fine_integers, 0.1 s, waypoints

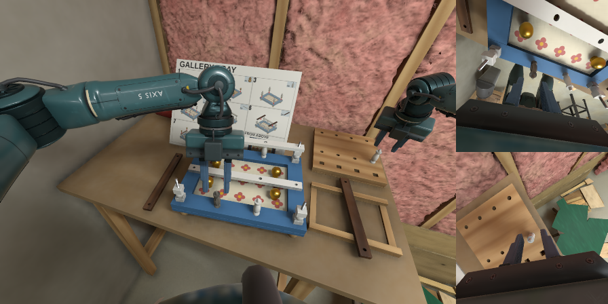R 645 -408 95, 26 -15 -95, -51 -86 0, 35. L 385 72 140, -35 -3 -94, 6 -100 1, 34. Base. Head 7 41. Camera 113 11 482, 75 10 -66, 13 -99 0
64532,-40823,9455,29209,-8094,4477,3497,38481,7165,14022,30697,844,-5582,3400,0,0,0,1279,7202

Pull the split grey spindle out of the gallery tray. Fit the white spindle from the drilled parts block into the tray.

64507,-40620,9156,29210,-8092,4476,3497,38528,7166,13730,30726,725,-5505,3400,40,-68,7,1452,7186
